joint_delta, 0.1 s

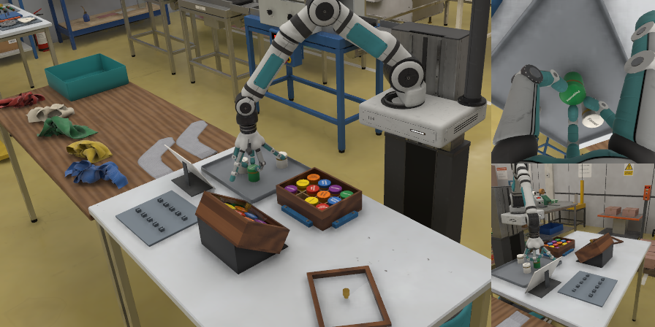R joints 41 41 102 0 37 56, 467 -351 54, 0 1 -100, -12 -99 -1, 36, tips 0 -27 133, 112 -36 130, 15 21 133, -15 21 133, -111 -36 130. Torso joints 758. Base. Camera 1601 1039 1044, -55 -69 -48, -74 66 -10

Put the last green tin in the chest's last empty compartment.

R500487503500510500485t500503498i495501504m499499499r501499499l504501504 B500500500
